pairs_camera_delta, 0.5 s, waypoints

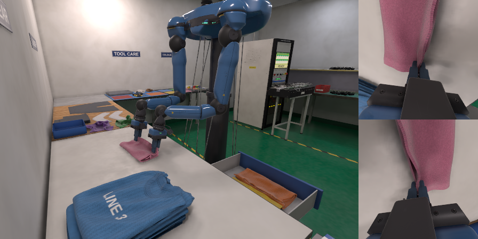R -275 128 1187, -17 98 13, -73 -4 -68, 8. L -138 174 1034, -18 97 14, 75 5 66, 8. Base. Camera 1278, -1 -96 -29

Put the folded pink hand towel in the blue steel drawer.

R: position x=-33 y=-92 z=-56 rotation rx=+4.3 ry=+2.4 rz=-4.0 grip=-1 | L: position x=-31 y=-93 z=-57 rotation rx=+3.7 ry=+0.2 rz=-4.9 grip=-2 | base forward=+0 left=+0 turn_left=+0.0
